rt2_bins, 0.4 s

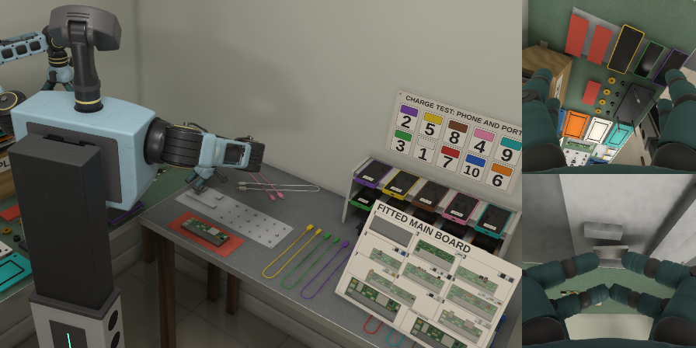R 548 -94 870, 10 46 -88, -98 21 0, 18, tips 19 -16 109, 19 19 110, -19 7 109, -19 -7 109. L 418 320 1177, 0 0 -100, 0 -100 0, 112, tips 19 66 131, 19 -66 131, -19 -66 131, -19 66 131. Base. Camera -1015 -670 1982, 83 18 -53, 25 -96 7

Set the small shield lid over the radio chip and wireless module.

0 127 128 120 128 128 128 247 128 128 128 128 128 128 128 128 128 128 128 128 128 128 128 128 128 128 0 128 128 128 128 128 128 128 128 128 128 128 128 128 128 128
